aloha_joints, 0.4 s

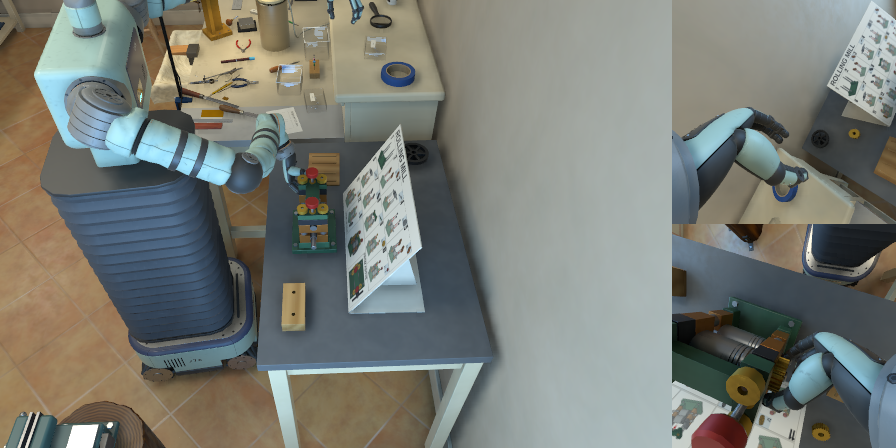R joints 61 21 -83 86 72 -120 -22, 470 -115 105, 74 -61 -29, -29 11 -95, 33, tips 9 9 104, 13 74 105, 6 36 57. L joints 81 51 -45 76 105 -92 37, 606 177 448, 1 0 -100, -86 51 -1, 48, tips 13 -9 104, 17 -69 106, 4 -70 105. Torso joints 340. Base. Camera 377 -1126 1113, 10 65 -75, 99 -16 0
[1.422, 0.888, -0.785, 1.326, 1.841, -1.608, 0.642, 0.60, 0.013, -0.009, 0.104, 0.017, -0.069, 0.106, 0.004, -0.070, 0.105, 1.056, 0.372, -1.443, 1.503, 1.265, -2.086, -0.378, 0.41, 0.009, 0.009, 0.104, 0.013, 0.074, 0.105, 0.006, 0.036, 0.057, 0.340, 0.000, 0.000, 0.000]

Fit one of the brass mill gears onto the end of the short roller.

[1.422, 0.890, -0.785, 1.328, 1.842, -1.608, 0.642, 0.60, 0.013, -0.009, 0.104, 0.017, -0.069, 0.106, 0.004, -0.070, 0.105, 1.072, 0.337, -1.427, 1.482, 1.292, -2.095, -0.380, 0.37, 0.013, 0.011, 0.104, 0.013, 0.068, 0.105, 0.006, 0.037, 0.062, 0.340, 0.000, 0.000, 0.000]
